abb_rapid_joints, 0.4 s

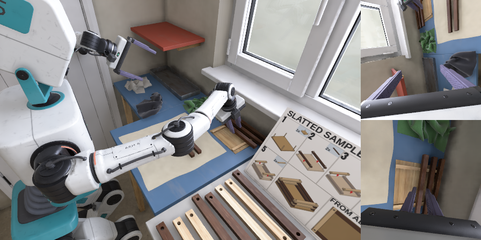R joints 94 13 -96 41 -96 68 -60, 738 -166 814, 41 0 -91, 91 1 41, 31. L joints 119 56 -80 134 -109 91 -14, 478 202 1047, 82 0 -57, -57 0 -82, 128. Torso joints 202. Base. Camera 147 -648 1452, 40 66 -63, 85 -52 -1
T_ROB_R: MoveAbsJ [94.1,12.6,-95.6,40.5,-95.7,68.4,-60.5], vmax, fine, tool0;
T_ROB_R: g_MoveTo 30.9;
T_ROB_L: MoveAbsJ [118.7,56.1,-79.9,133.6,-108.7,91.4,-14.0], vmax, fine, tool0;
T_ROB_L: g_MoveTo 128.0;
Set_torso [202.3];
Set_base [0.0,0.0,0.0];

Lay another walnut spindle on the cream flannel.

T_ROB_R: MoveAbsJ [93.8,12.2,-95.8,40.1,-96.0,67.9,-60.4], vmax, fine, tool0;
Set_base [0.1,0.0,0.0];
